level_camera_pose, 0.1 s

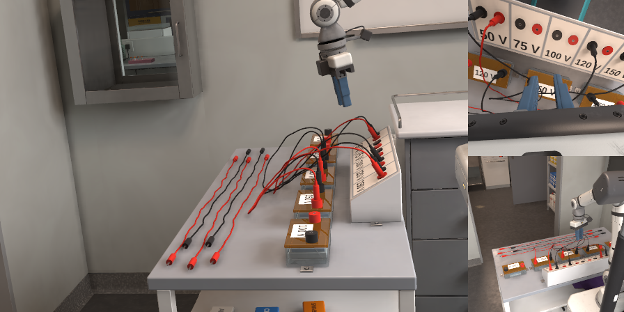R 250 288 1595, 17 99 2, 19 -1 -98, 22. Camera 516, -2 25 97, 100 9 0
R562572649517599502519499402022

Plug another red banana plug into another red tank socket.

R556573660525596508531500405022
